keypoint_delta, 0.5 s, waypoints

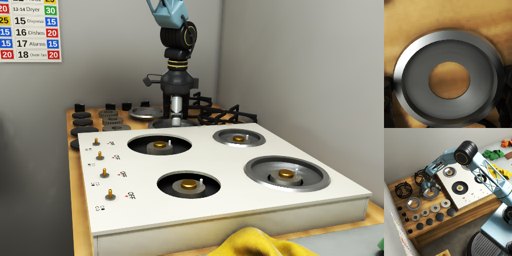R -37 341 1119, 0 100 2, -5 -2 100, 152, tips 0 -95 174, 30 93 177, 0 98 174, -30 93 176. Camera 365, 1 30 95, 100 -4 0

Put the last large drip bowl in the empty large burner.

R496497499t500511505i500495502m500490504r500496502
